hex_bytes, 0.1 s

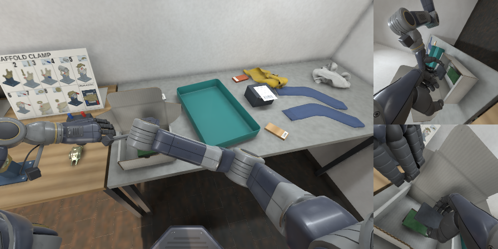R -151 516 354, -1 100 8, -23 -8 97, 45, tips 15 17 124, 21 77 125, 5 76 125, -13 76 122, -27 73 109. L -293 466 318, 9 87 49, -98 16 -11, 30, tips 15 -25 124, 21 -69 125, 4 -69 125, -13 -70 121, -28 -72 109. Base. Head 0 50. Camera 613, 0 77 64, 100 0 0

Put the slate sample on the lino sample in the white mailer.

81A7FB8AD850803818B228008008008008008008008008008008008008008008007868597E18937CC932B16800800800800800800800800800800800800800800800800800800800800
